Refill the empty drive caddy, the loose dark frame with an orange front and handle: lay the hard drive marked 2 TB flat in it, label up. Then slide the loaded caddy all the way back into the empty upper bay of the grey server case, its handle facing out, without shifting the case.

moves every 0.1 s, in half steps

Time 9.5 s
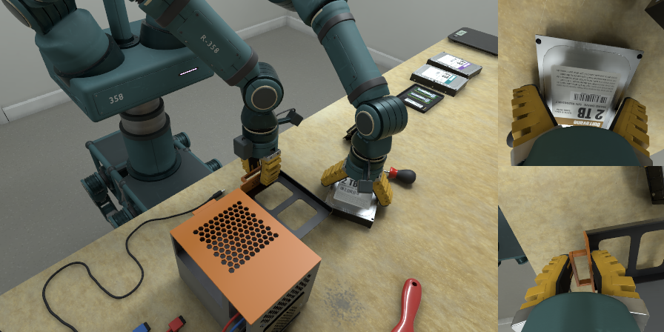C544 R507626380504600495567494426025e445521381 L561636374500600500413500550087e523551440

R439502578 L498506501500584500500
R451504579 L500506503500584500500
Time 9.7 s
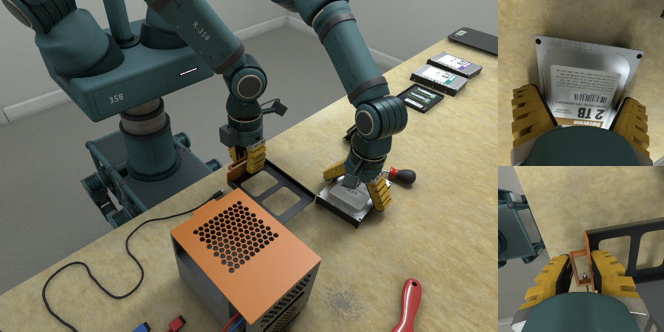C544 R501626388504600496567494426025e444515384 L561636374500600500432500574087e524552440

R476508578 L500506500500586500500
R499512576 L500506500500586500500
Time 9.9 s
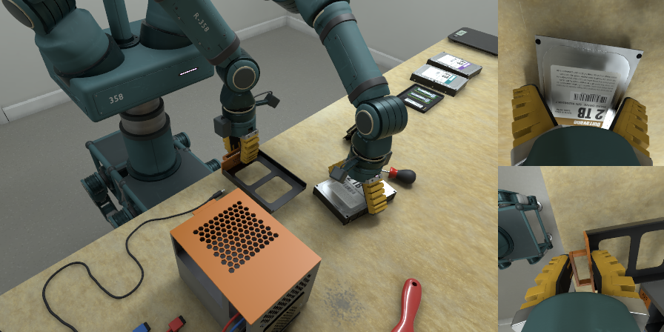C544 R499627397504600496567494426025e445512388 L561636374500600500459500591087e525552441

R515518566 L500506500500586500500
R517524550 L500506503500586500500
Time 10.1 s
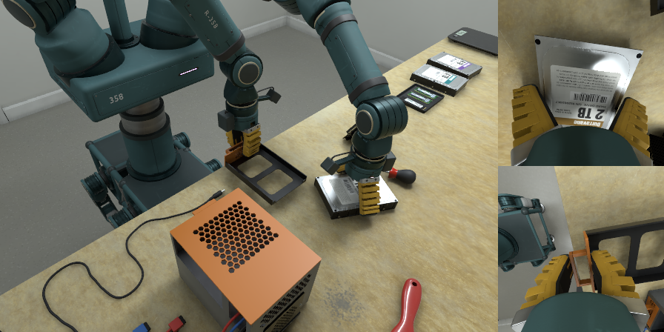C544 R501629403503600496567495426025e449512393 L561636374500600500489500599087e525553442

R514526529 L498506501500586500500
R508526514 L500506500500586500500
